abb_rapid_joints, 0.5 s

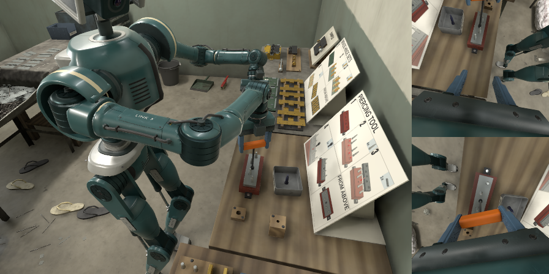R joints 84 7 -93 82 -96 86 -41, 451 36 965, 0 -1 -100, 90 44 -1, 79. L joints 26 58 -25 103 94 -85 116, 419 261 966, 1 -57 -82, -100 0 -1, 58. Torso joints 462. Base. Camera 498 -650 1548, -23 75 -62, 97 25 -6
T_ROB_R: MoveAbsJ [83.6,6.9,-93.4,82.0,-95.7,85.6,-40.7], vmax, fine, tool0;
T_ROB_R: g_MoveTo 79.2;
T_ROB_L: MoveAbsJ [25.7,57.9,-24.6,103.3,94.0,-85.0,115.9], vmax, fine, tool0;
T_ROB_L: g_MoveTo 57.9;
Set_torso [461.9];
Set_base [0.0,0.0,0.0];

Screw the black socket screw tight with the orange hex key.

T_ROB_R: MoveAbsJ [82.0,7.0,-91.6,82.2,-97.7,86.8,21.6], vmax, fine, tool0;
T_ROB_R: g_MoveTo 65.3;
T_ROB_L: MoveAbsJ [25.7,57.8,-24.6,103.2,94.0,-85.0,115.9], vmax, fine, tool0;
